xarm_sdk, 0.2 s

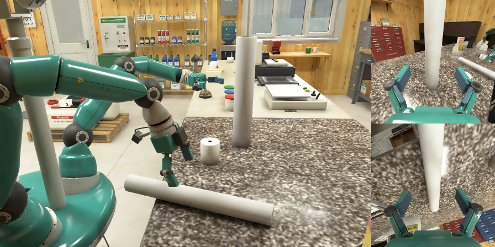R 493 -77 109, 31 9 -95, 27 95 17, 96. L 567 439 228, 72 -70 0, -70 -72 0, 96. Camera 584 -705 491, -12 93 -36, 99 11 -3
right.set_servo_cartesian([493.0, -77.1, 109.1, 169.7, 15.6, 161.6])
right.set_gripper_position(850)
left.set_servo_cartesian([566.8, 438.9, 227.6, -58.4, -89.8, -165.8])
left.set_gripper_position(850)

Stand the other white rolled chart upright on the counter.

right.set_servo_cartesian([497.4, -76.5, 95.9, 169.8, 15.6, 161.1])
left.set_servo_cartesian([566.6, 438.9, 227.8, -64.3, -89.7, -160.0])
